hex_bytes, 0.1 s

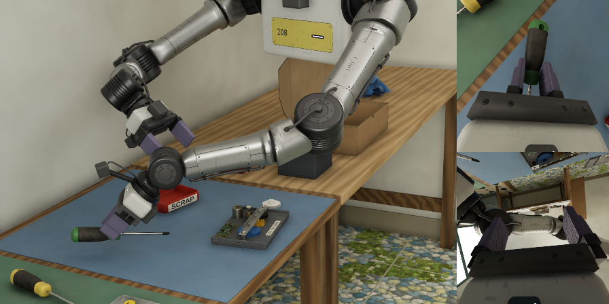R -147 502 1580, 63 64 -43, 56 0 83, 94. L -276 634 1451, -71 71 -4, -6 0 100, 26. Base. Camera 707, -2 31 95, 100 5 0

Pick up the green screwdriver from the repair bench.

800800800800800800000800800800800800800FFF800800800
